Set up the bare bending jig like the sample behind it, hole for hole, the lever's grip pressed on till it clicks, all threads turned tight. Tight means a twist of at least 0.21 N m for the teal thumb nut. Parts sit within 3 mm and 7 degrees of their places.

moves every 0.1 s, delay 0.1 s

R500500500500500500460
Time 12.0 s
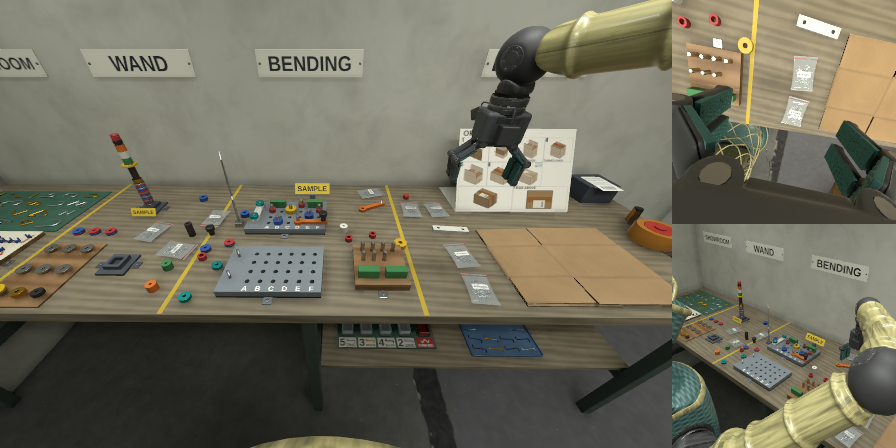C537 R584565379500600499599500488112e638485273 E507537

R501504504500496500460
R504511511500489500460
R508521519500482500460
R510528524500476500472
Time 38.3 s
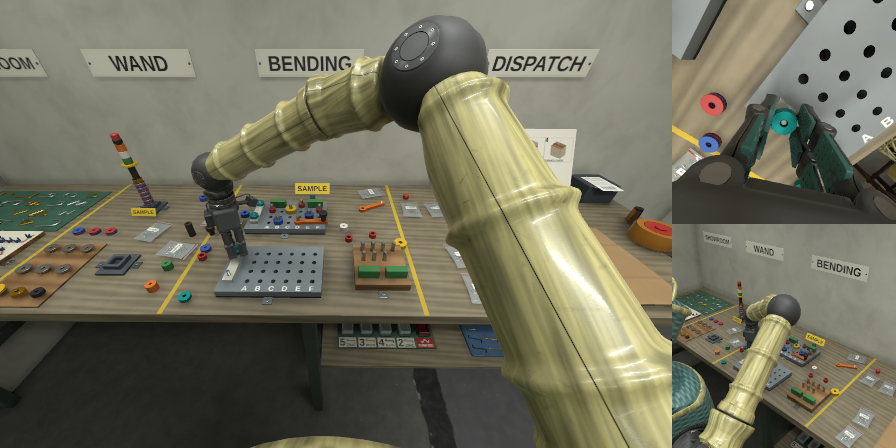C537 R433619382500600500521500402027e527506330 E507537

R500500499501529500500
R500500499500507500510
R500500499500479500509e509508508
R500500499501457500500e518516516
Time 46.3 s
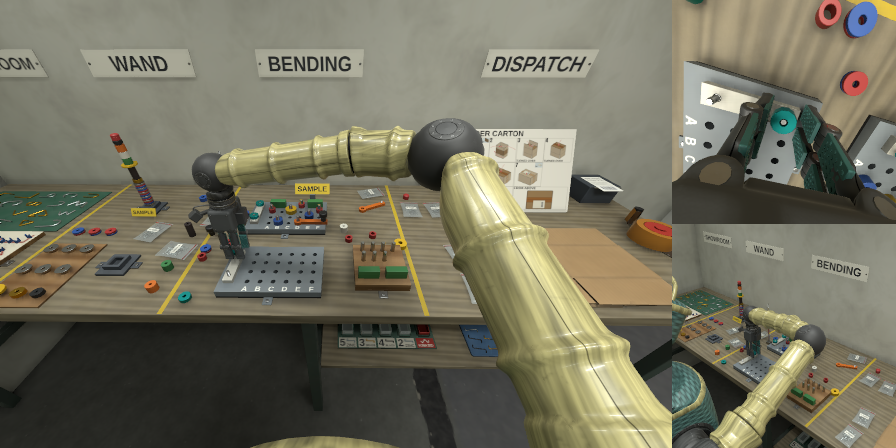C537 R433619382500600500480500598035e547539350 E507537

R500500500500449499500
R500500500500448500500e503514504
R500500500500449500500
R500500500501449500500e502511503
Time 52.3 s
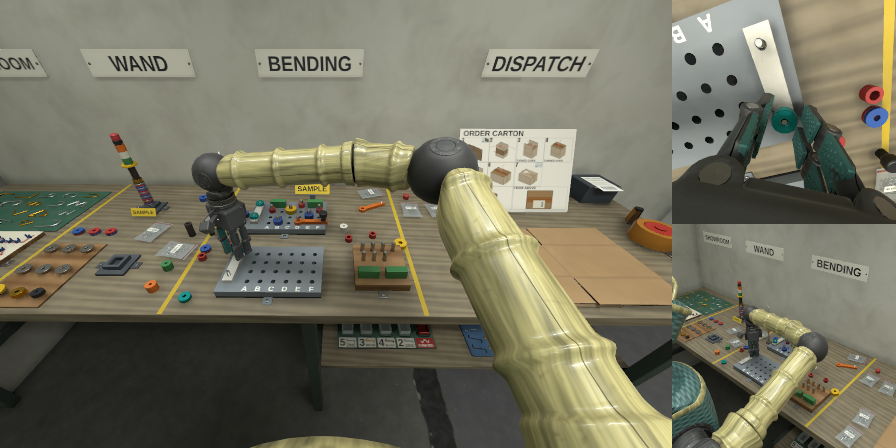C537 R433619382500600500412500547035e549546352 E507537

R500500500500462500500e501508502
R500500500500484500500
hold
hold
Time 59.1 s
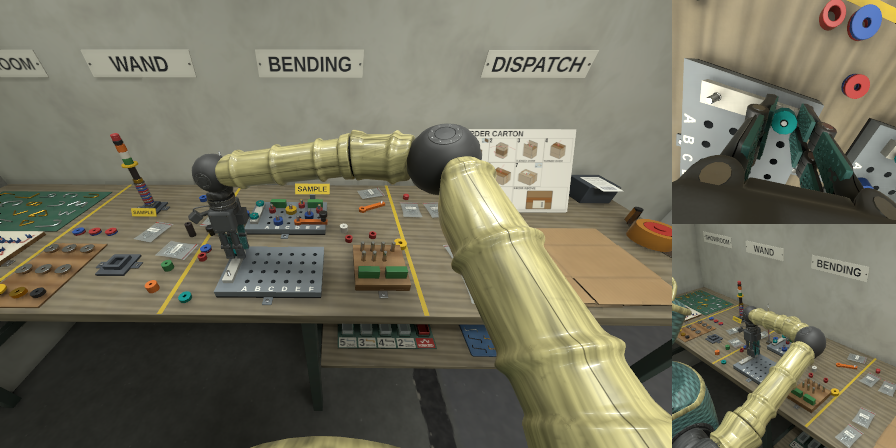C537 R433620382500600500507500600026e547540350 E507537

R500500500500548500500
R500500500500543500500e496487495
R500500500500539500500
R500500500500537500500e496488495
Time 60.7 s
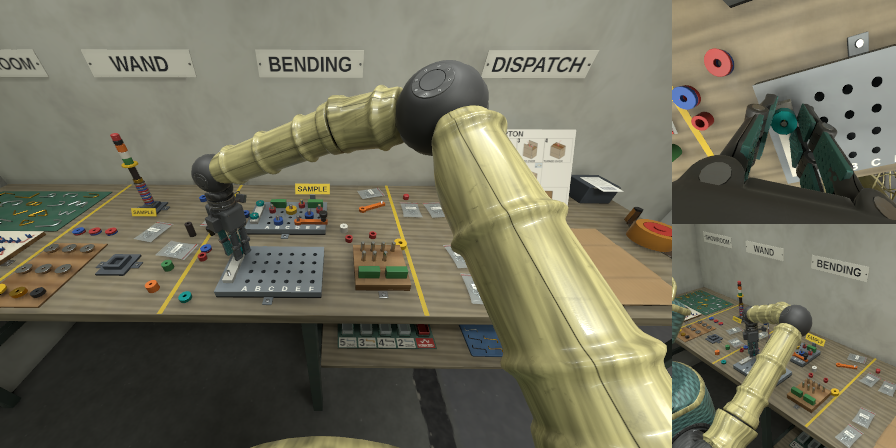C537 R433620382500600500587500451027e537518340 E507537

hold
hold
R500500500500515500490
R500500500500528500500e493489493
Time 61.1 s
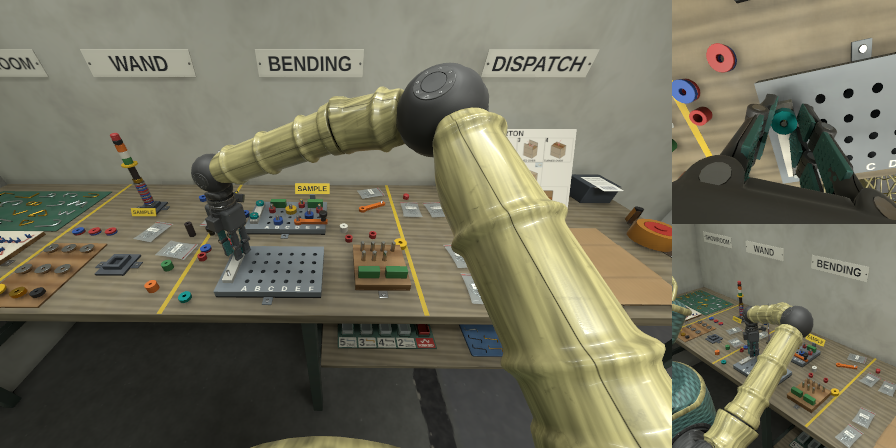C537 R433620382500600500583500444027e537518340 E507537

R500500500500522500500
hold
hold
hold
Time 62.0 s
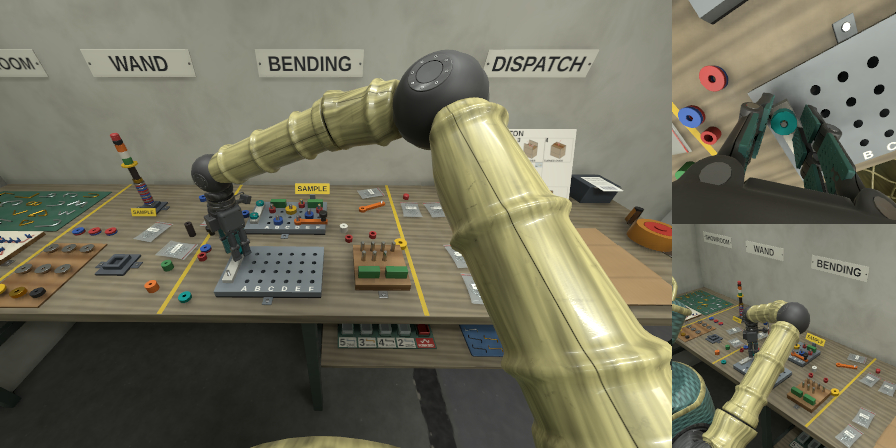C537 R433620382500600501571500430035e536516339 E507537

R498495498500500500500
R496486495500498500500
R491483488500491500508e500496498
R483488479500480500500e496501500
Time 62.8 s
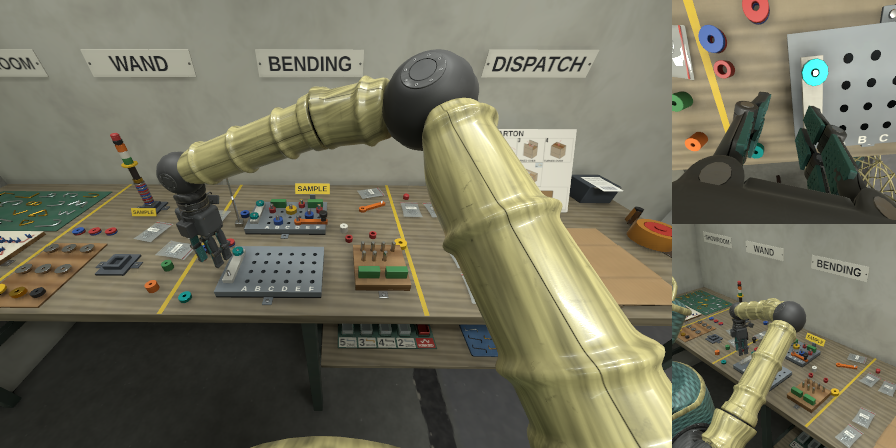C537 R422614369500600501594500466043e532516338 E507537

R476501470500471500500e484509501
R475503470500471500500e483511501
R478508473500474500500e483512501
R483515478500481500500e484512501
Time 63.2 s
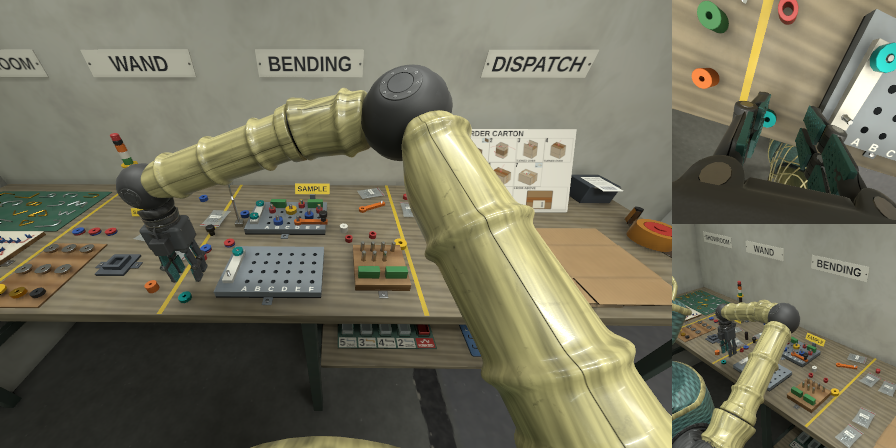C537 R411615355500600501600500510043e525519338 E507537

R489517486499489500500e488512502
R495515494e493509502
R499510499e498506502
R500505500
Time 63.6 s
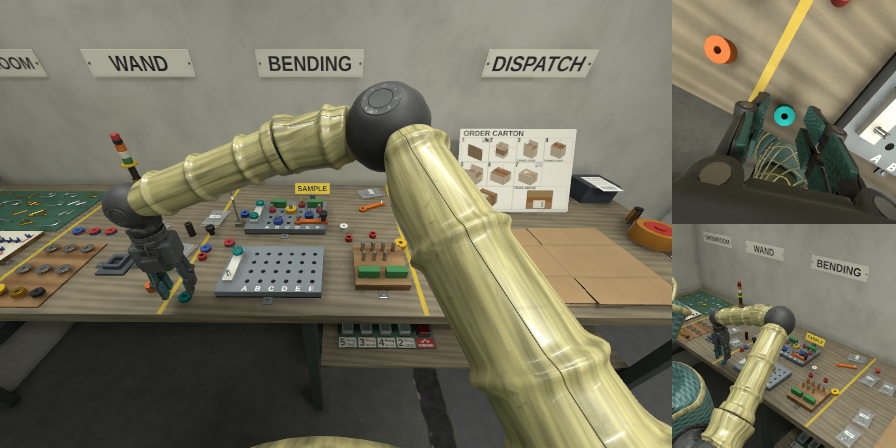C537 R407621350500600500597500524043e520524338 E507537

hold
hold
hold
R502504499
R503509497500499500500
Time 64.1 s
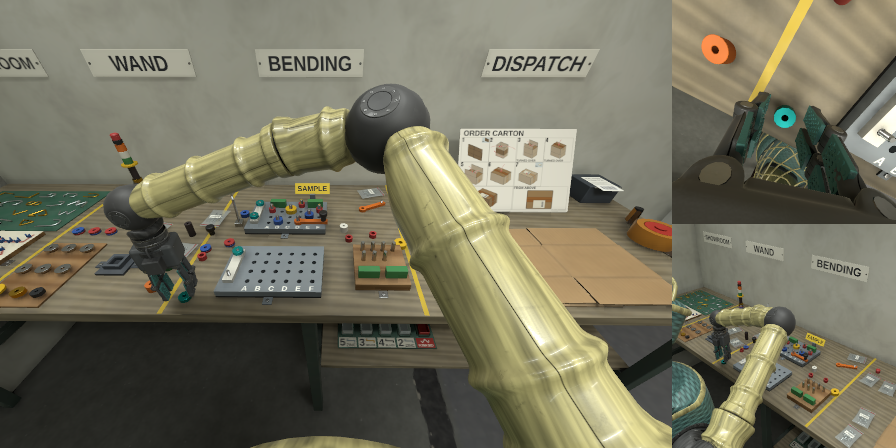C537 R407622350500600500597500524043e520525339 E507537

R502508498
R501506500
R500506500
R500507499
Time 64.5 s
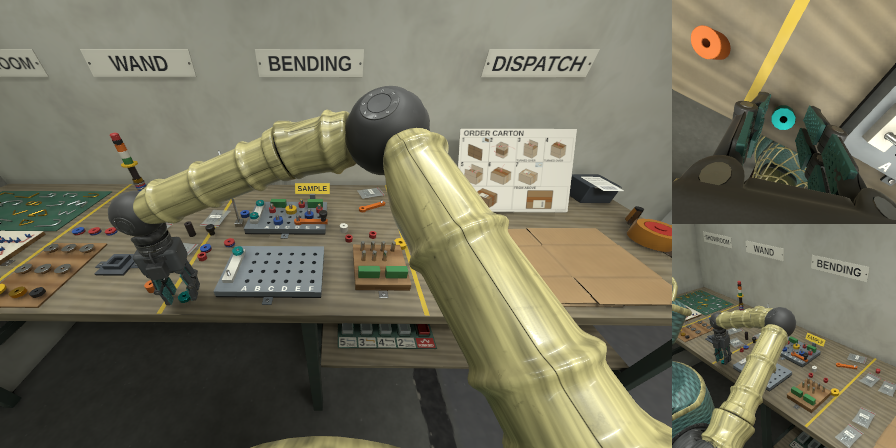C537 R408626350500600500597500525043e520526339 E507537

R500505500
R500503500
hold
hold
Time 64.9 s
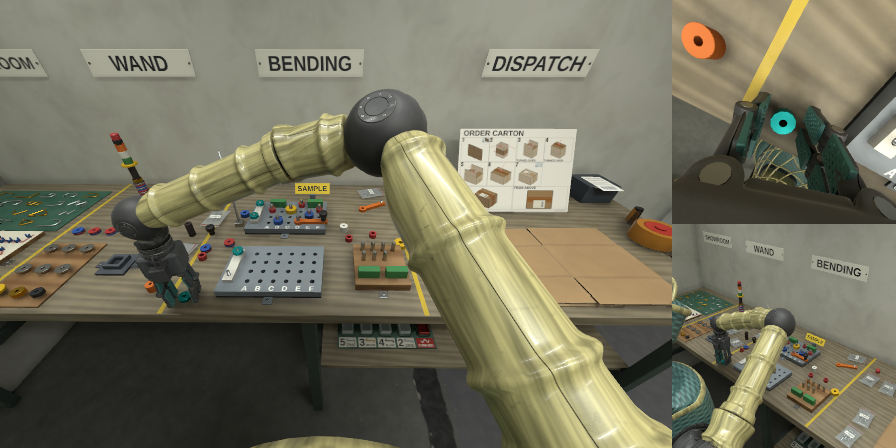C537 R408628350500600500597500525043e519526339 E507537

R500500500500500500460
R500500500500500500460
R500500500500500500460
R500500500500500500473
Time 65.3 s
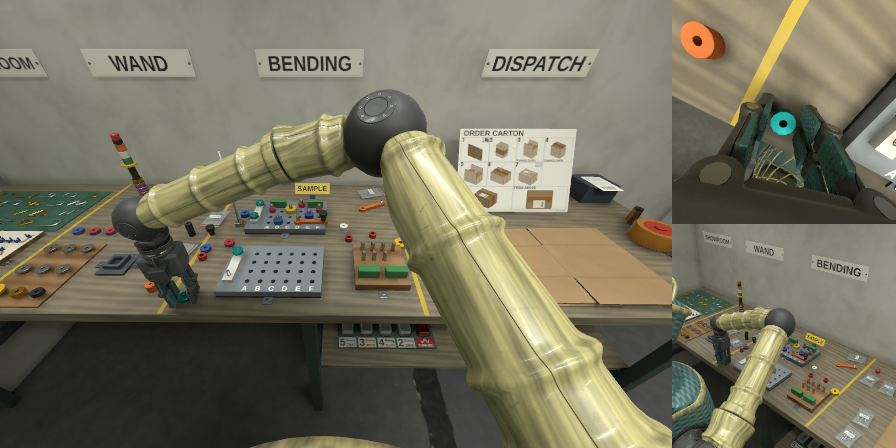C537 R408628350500600500597500525027e519527339 E507537

hold
hold
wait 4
R504488501500498500500e507497501
R509476504501494500500e515493502
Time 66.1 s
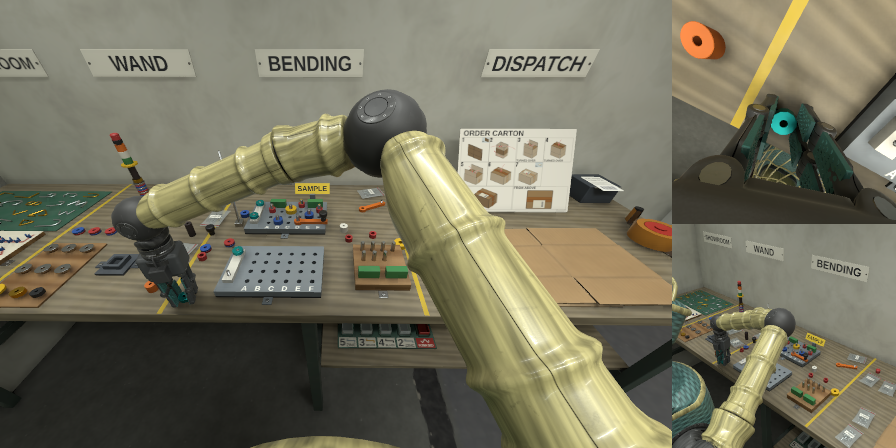C537 R408628350500600500597500525026e519527339 E507537

R518473509501483500500
R527476513500473499500
R531480516499469499500e537503510
R533483516500468500500e539506511
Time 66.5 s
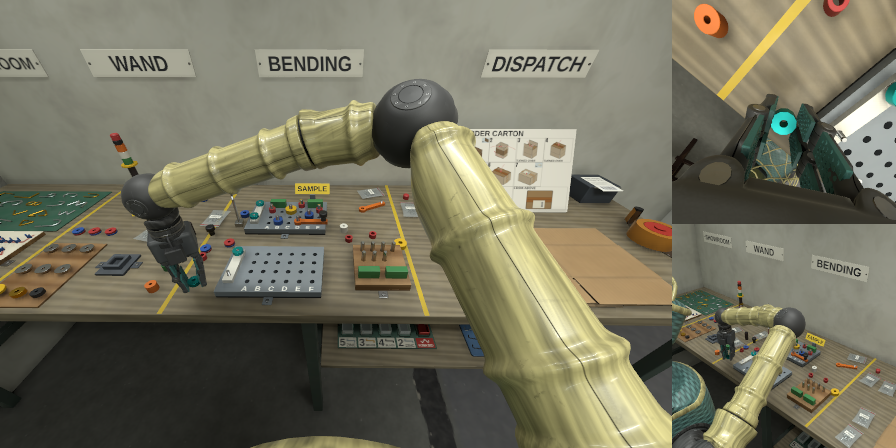C537 R419616355500600500581500558026e534524343 E507537

R533487516500469500500e537506509
R531492515500472499500e532507507
R522499512500482499500
R512506506500493499500
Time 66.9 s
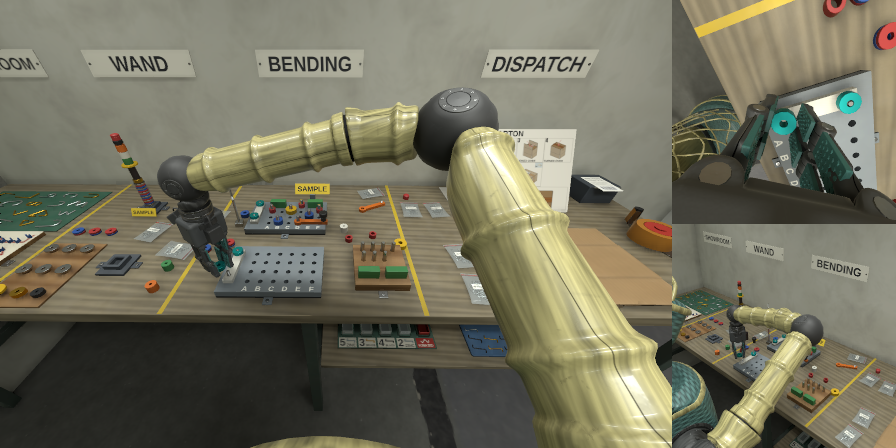C537 R431612362499600500553500585026e548527346 E507537

R504506501500498499500
hold
hold
hold
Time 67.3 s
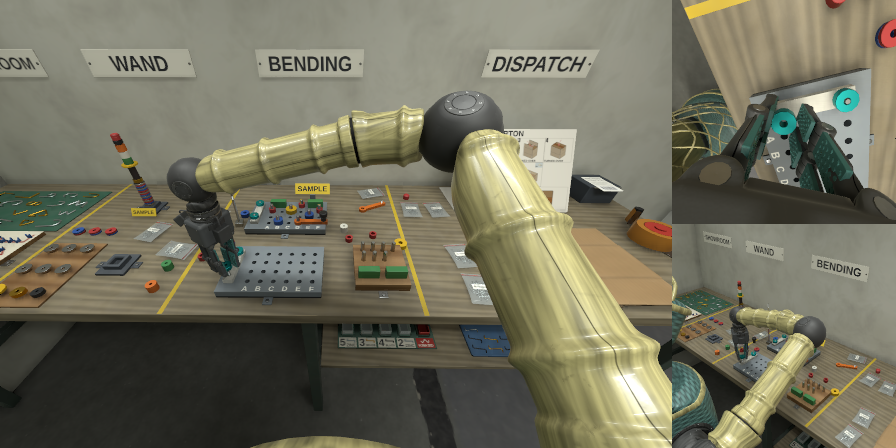C537 R433614362500600500551500586026e548528346 E507537

R500501501
R500503501
R500505500
R500506500
R500505500
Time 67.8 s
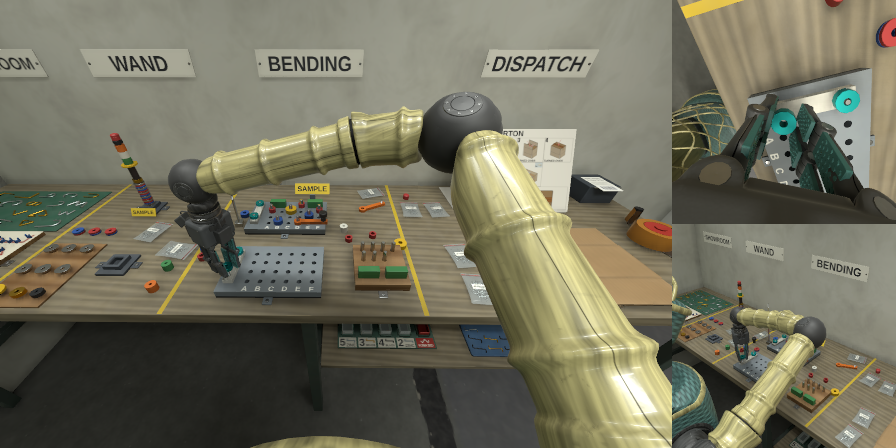C537 R433615362500600500552500586026e548529346 E507537

R501505500
R500506500
R500505501
R500503500
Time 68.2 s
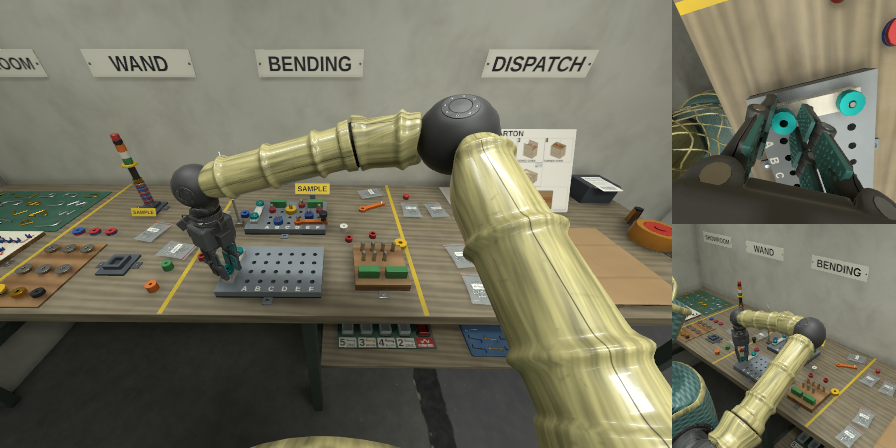C537 R433617362500600500552500586026e548529346 E507537

hold
hold
R500500500
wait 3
R500500501500521500505
R501500501500543501500e495483493
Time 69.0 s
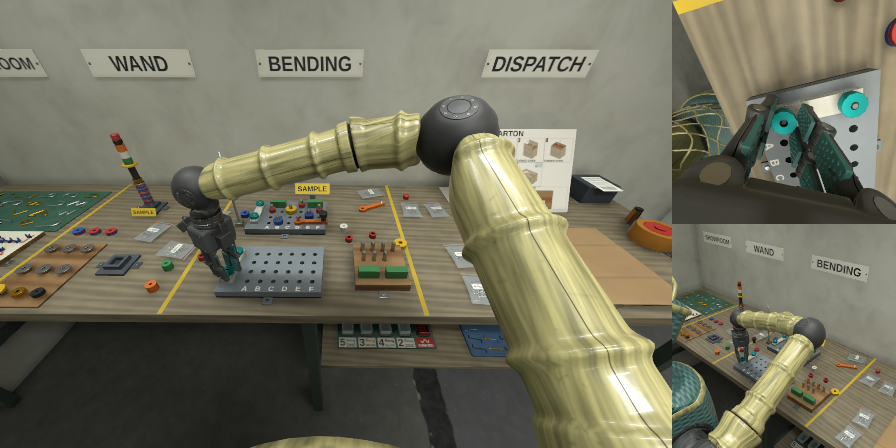C537 R433618362500600500555500583026e547527346 E507537

R500500501501552500500e494481491
R500500501500553500500
R500501501500554500500e490477488
R500501500500554500500
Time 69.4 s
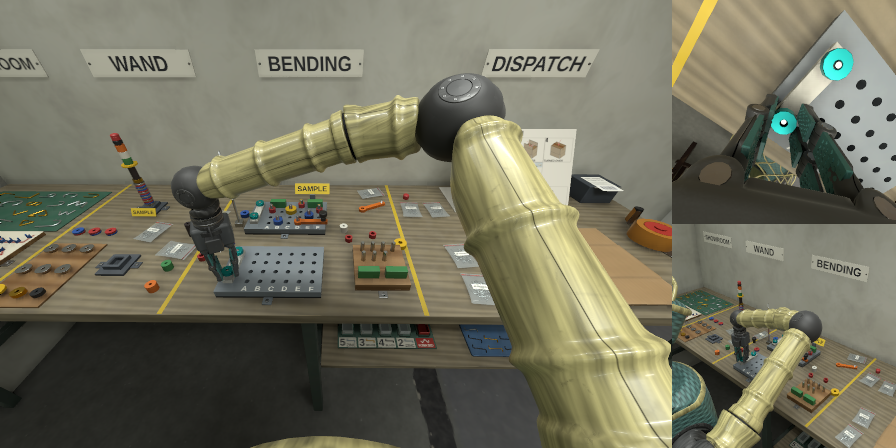C537 R433618362500600500595500530026e545521343 E507537

R500501500500554500500e488476485
R500501500500554500500e486477484
R500501500500554500500e484475482
R499501500501555500500e482474481
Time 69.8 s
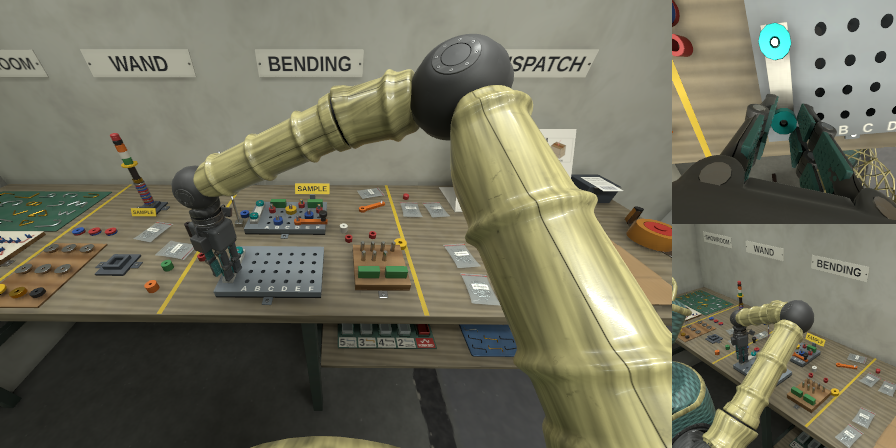C537 R433618362500600499582500443026e538508335 E507537

R499501500501555500500
R499501500500552500500e479477478
R499501500500533500500
R499501501500510500510
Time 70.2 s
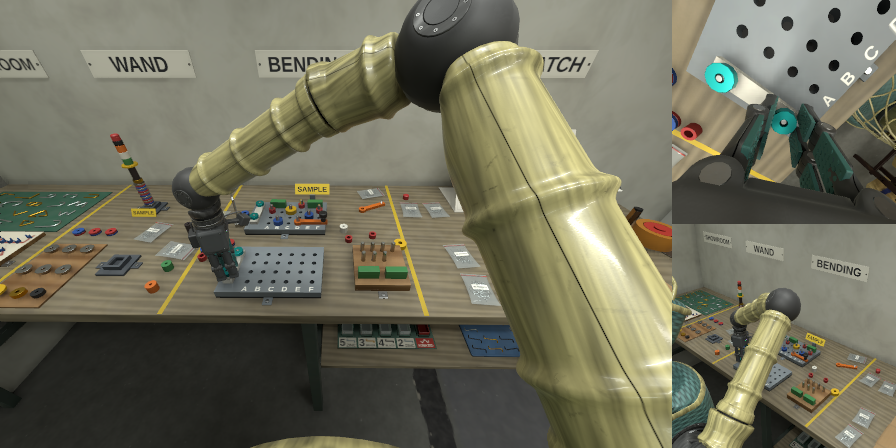C537 R433618362500600500525500403026e532500328 E507537

R499501501501482500509e507508508
R500500500501459500500
R501499500500449500500e519523521
R500499500500448500500e519525521
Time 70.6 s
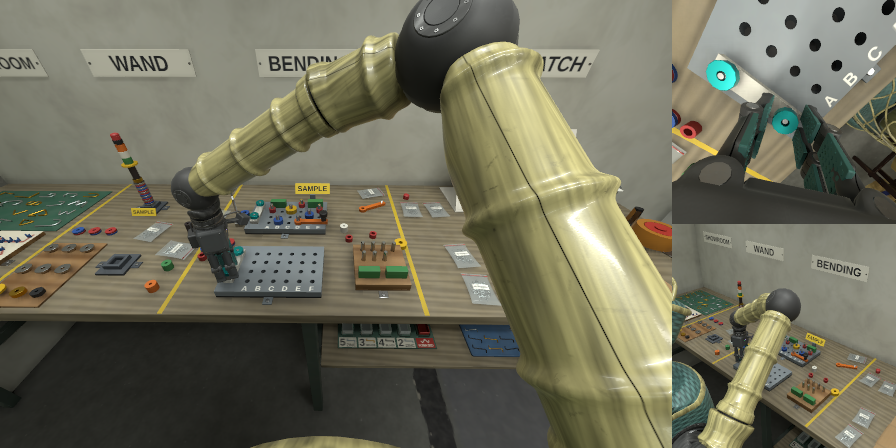C537 R433618362500600501553501415035e536505332 E507537

R500501500500448499500e516525519
R500500500500448499500
R500500500500447500500e513524515
R500500500501447500500e513525515
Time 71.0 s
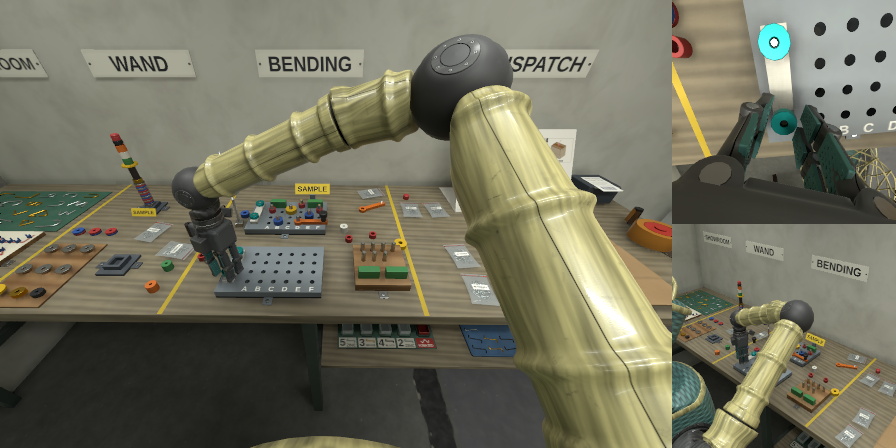C537 R433618362500600500598500479035e543516340 E507537

R500500500501447500500e511524513
R499500500500448499500e509522511
R500500500500448499500e508521510
R500500500500447500500e508521510
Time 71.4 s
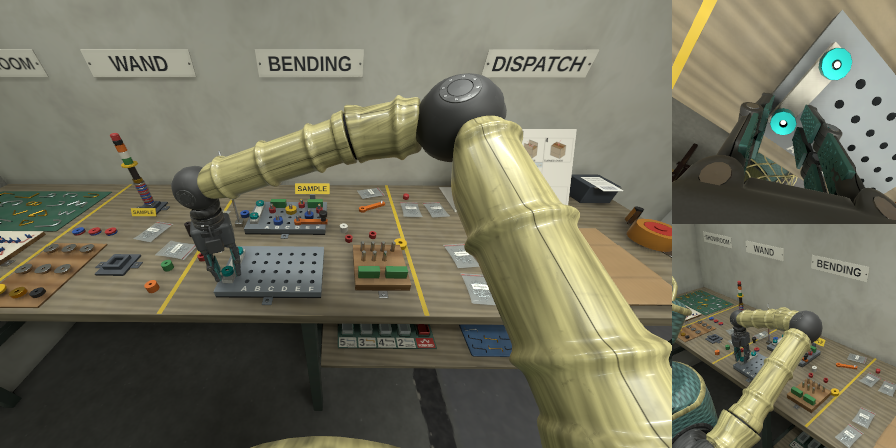C537 R433618362500600500583500556035e547526345 E507537

R500500500500447500500e507521509
R500500500501448499500e505520508
R500500500501448499500
R500500500500448500500e504517506
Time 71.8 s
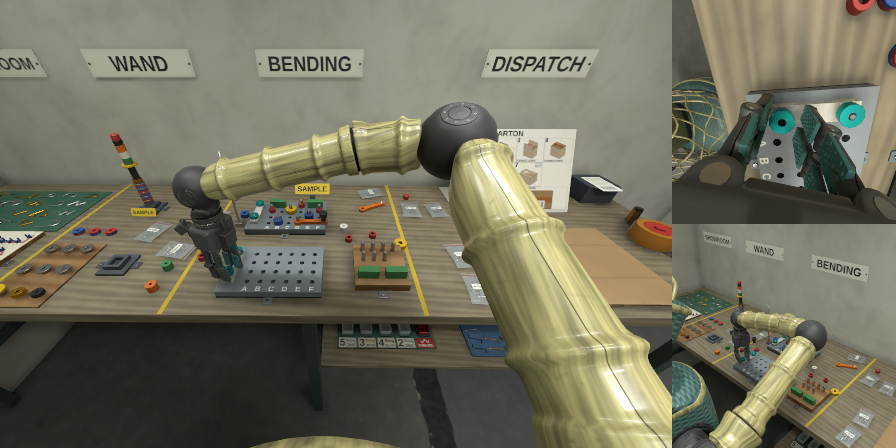C537 R433618362500600501517499599035e549534348 E507537

R500500500500448500500e505519506
R500500500500449499500e503517505
R500500499501450499500e502516505
R500500499501450500500
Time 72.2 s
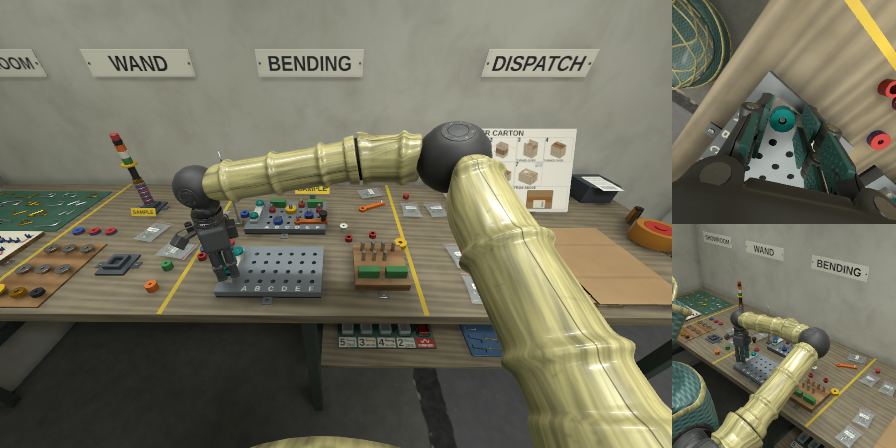C537 R433618362500600500442500581035e551542351 E507537

R500501500500450500500e502512503
R500500500500450499500e501513503
R500500500500451499500e501513503
R500500500500451500500e502512503
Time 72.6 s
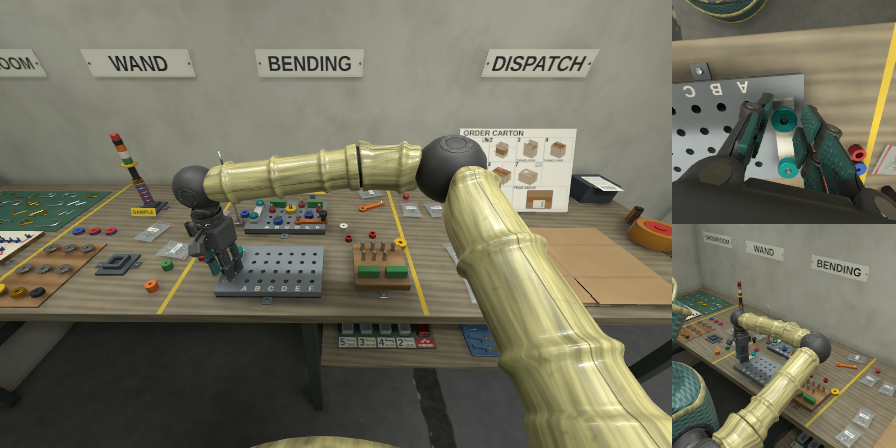C537 R433618362500600500404500528035e552546352 E507537

R500500500500450500500e502512503
R500500500501449500500e501513503
R500500500501459500500
R500500500500480500500
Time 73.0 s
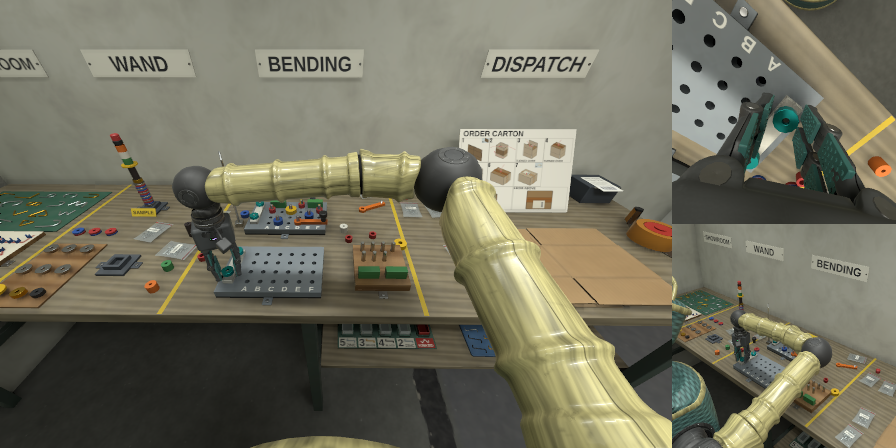C537 R433618362500600500412500453035e553552353 E507537

hold
hold
R500500499500521500487e499496499
R500499499500543500500e498491498
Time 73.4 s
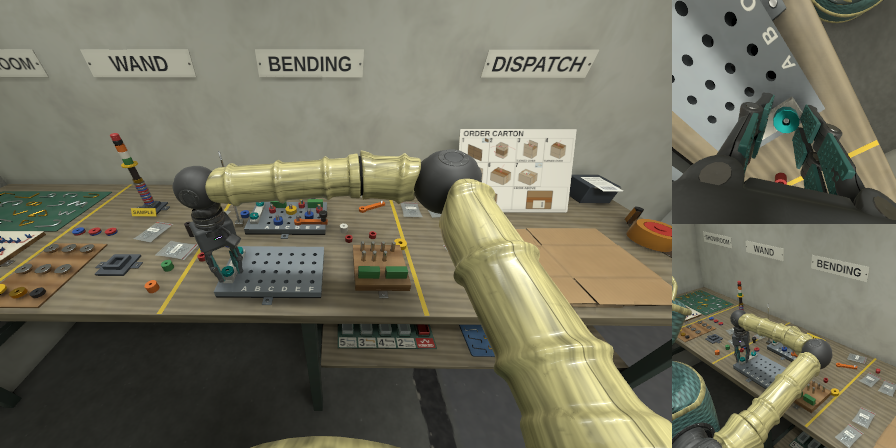C537 R433618363500600500421500438035e553552353 E507537

R499499500500550500500e498490498
R500499502500550500500e499490498
R500499502500550500500
R500499502500551500494e499485496
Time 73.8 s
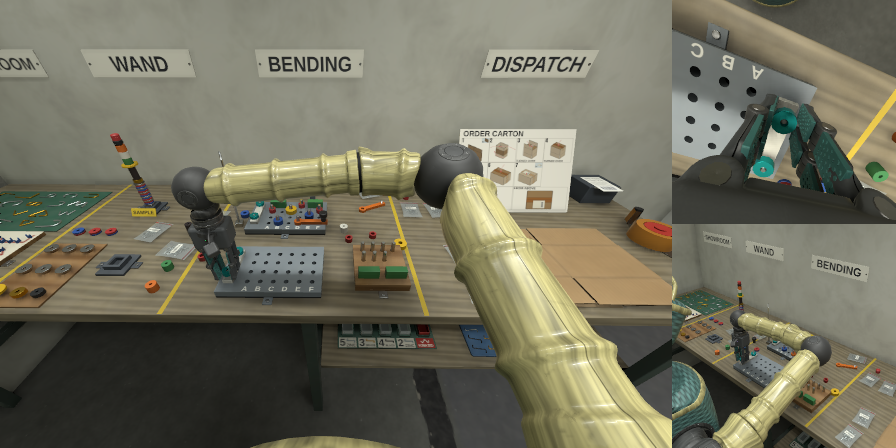C537 R433619362500600500400500503027e552549353 E507537

R500499501500551501500e499488497
R500499502501551501500e499488497
R500499502501551500500
R500499502500551500500e497483495
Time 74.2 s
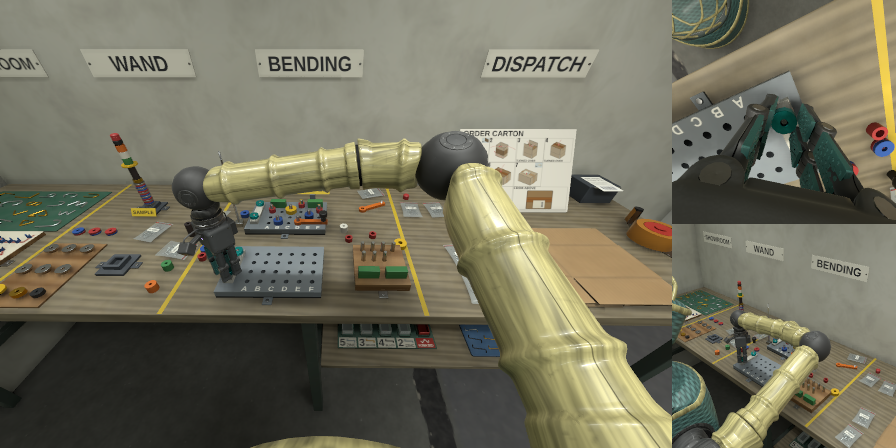C537 R433619362500600500430500572026e551543351 E507537

R500499501500551500500e498485495
R500499502501553500500e496483494
R500499501501553500500
R500499501500553500500e495480493
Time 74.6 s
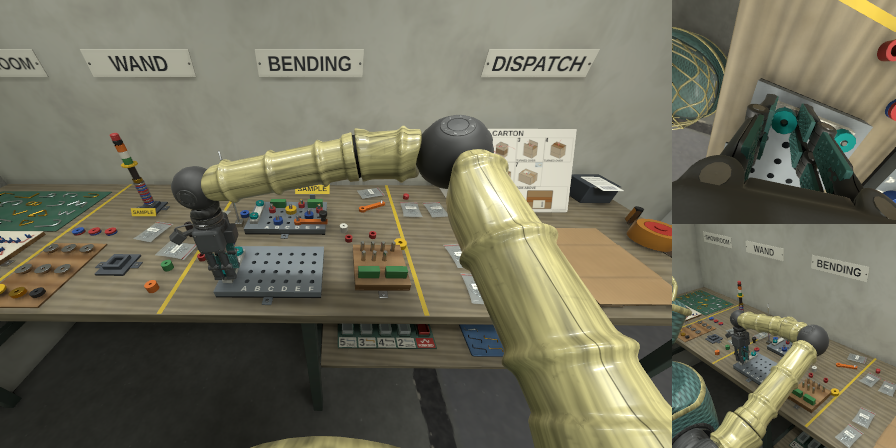C537 R433618362500600500501500600026e550536349 E507537

R500499502500554500500e495481493
R500499501500553500500e494481492
R500499501501553501500
R500499501501553501500e492477489
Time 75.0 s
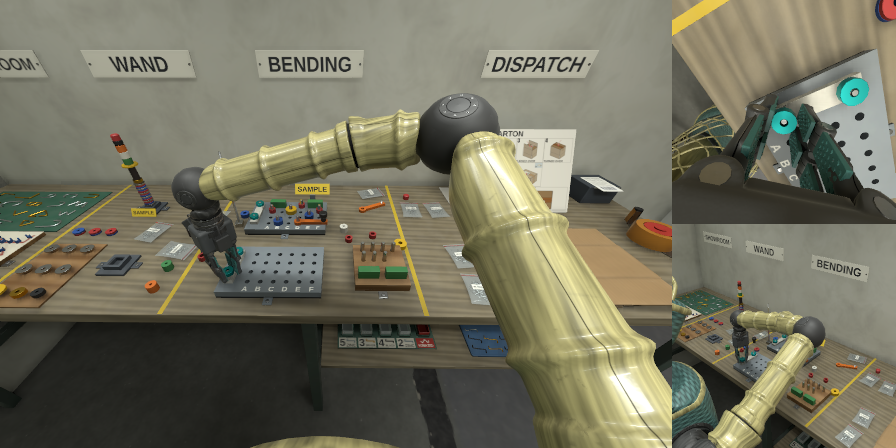C537 R433619362500600500580500560026e546525344 E507537

R500499501500553500500
R500499501500553500500e490478488
R500499501500553500500
R500499501500553500500e487476485
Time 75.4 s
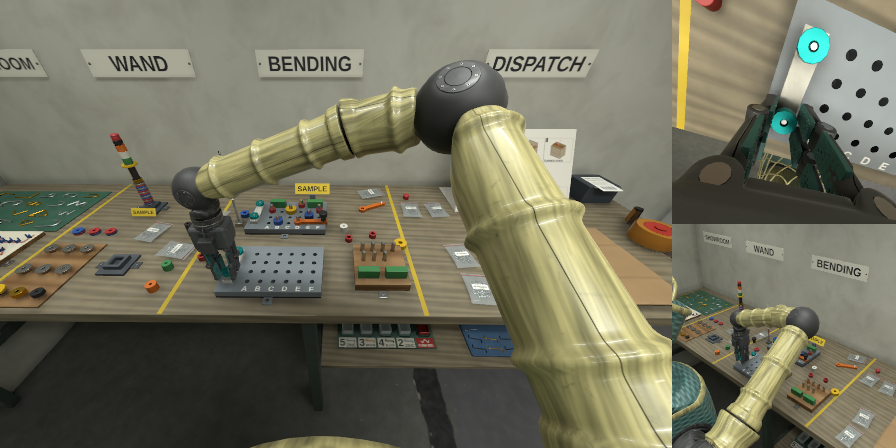C537 R433618362500600500600500494026e543518341 E507537

R500499501501553500500e486476484
R500499501501552500500
R500499501500553500500e482474480
R500499501501553500500e481476479
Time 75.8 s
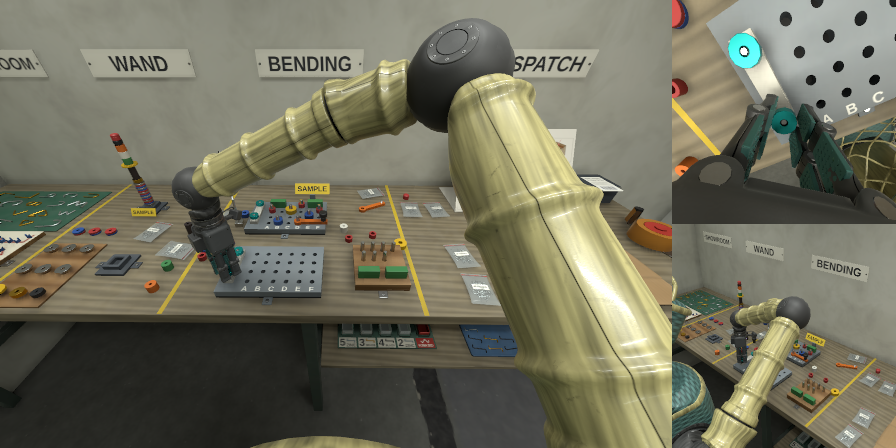C537 R433618362500600500564500423026e537507334 E507537

R500499501501541500500
R500499501501519500500
R500499501501493500510
R500499501501467500509e513514514
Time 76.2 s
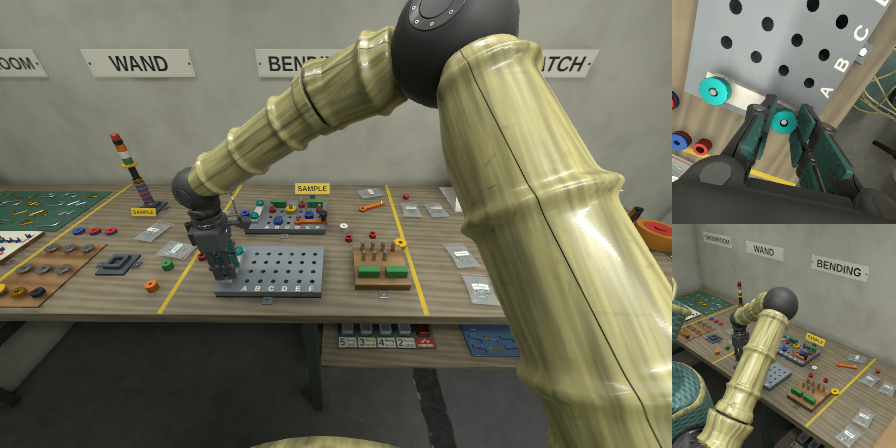C537 R433618362500600500514500401027e532500328 E507537

R500500500500452500500
R500500500500448500500e518524520
R500500500501447499500e517525519
R500500500501447499500
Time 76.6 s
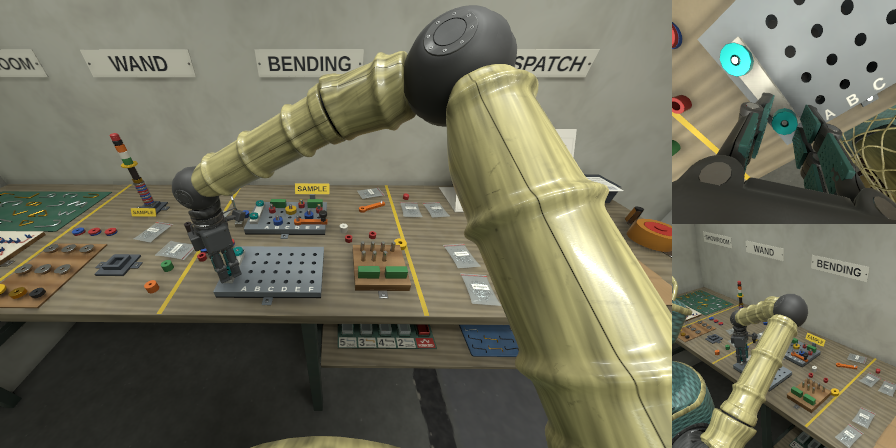C537 R433618362500600500568500427036e538508334 E507537

R500500500500448500500e513524515
R500500500500447500500e514526515
R501500500500447499500e511524513
R500500500500447499500e509523512
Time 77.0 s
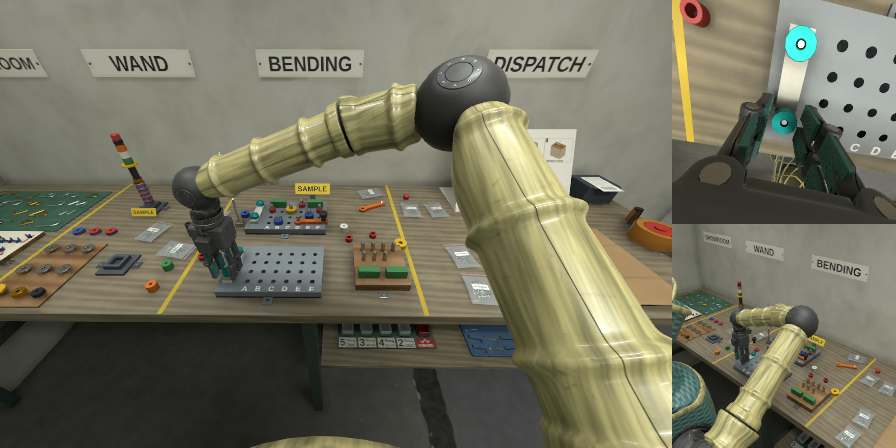C537 R433618362500600500600500499036e544518341 E507537

R499500500500448500500e508520510
R500500500500448500500e507522510
R500500500501447500500
R500500500501448500500e505519508
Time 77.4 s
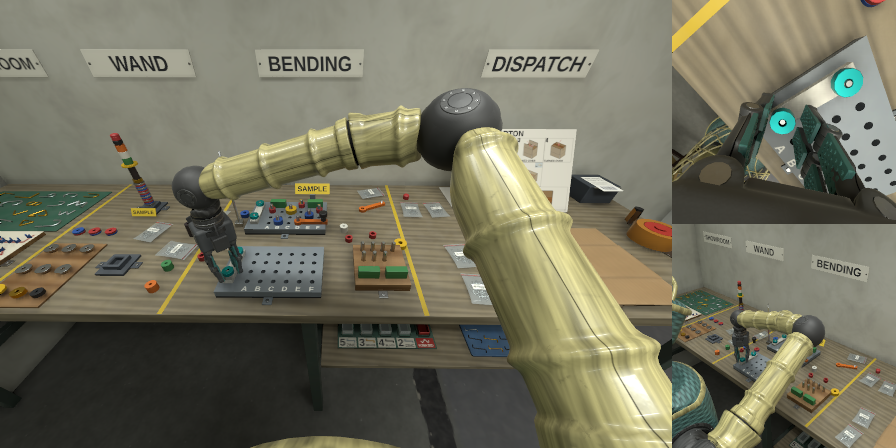C537 R433618362500600500562500578036e548530347 E507537

R500500499500448499500e505519507
R500501500500448499500e504518506
R500500500500448499500e504518506
R500499500501449500500
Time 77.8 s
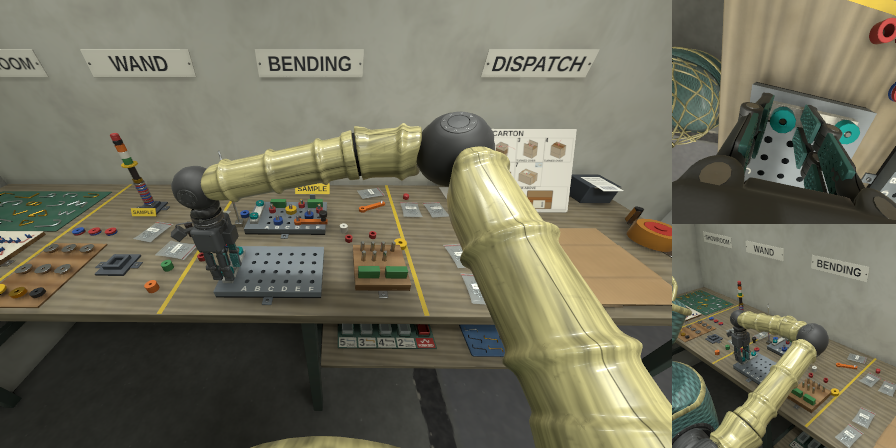C537 R433618362500600500487500599036e550538350 E507537

R500500500500449500500e503514504
R500500500500450499500e502515504
R500500500500450499500e502515504
R500500500501450500500e502514504
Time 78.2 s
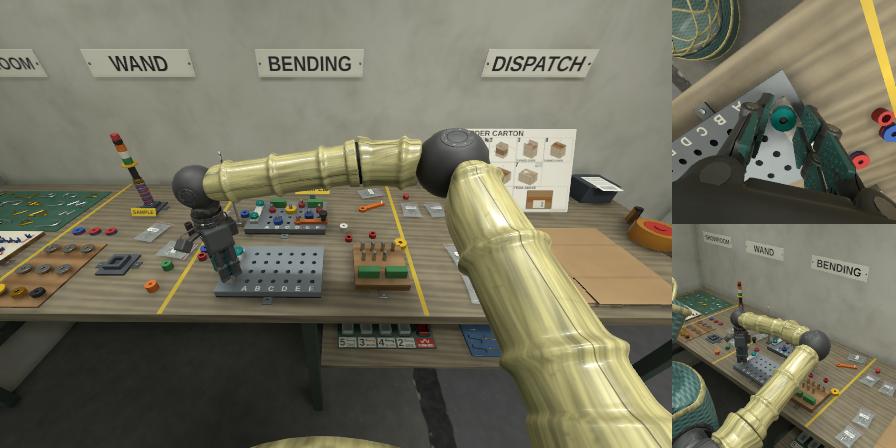C537 R433618362500600500428500569036e551543351 E507537

R499500499500450500500e502513503
R500501500500450499500e501513503
R500500500500450500500
R500500500500450500500e502510502
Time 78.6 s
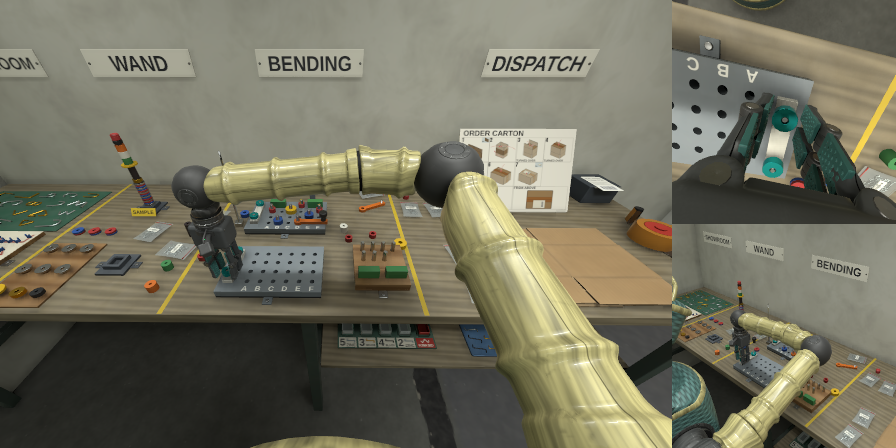C537 R433618362500600500400500499036e552549353 E507537

R500500500501453500500e501511502
R499500500501471500500
hold
hold
